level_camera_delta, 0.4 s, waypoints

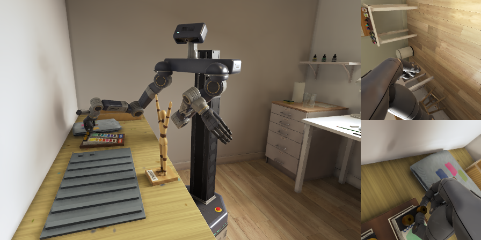R -601 485 1375, 0 100 0, -73 0 68, 3, tips 18 34 106, 18 60 108, 6 44 65, -10 40 58, -22 41 52. L 204 348 993, 70 65 31, -14 -29 95, 96, tips 15 12 123, 21 -106 124, 4 -106 125, -13 -107 122, -28 -104 102. Base. Camera 533, 0 27 96, 100 -1 0

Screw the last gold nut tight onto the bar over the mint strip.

R499499501500437500505t499497500i500503500m500500502r500500501l500500501 L500500500500500500500 B500500500
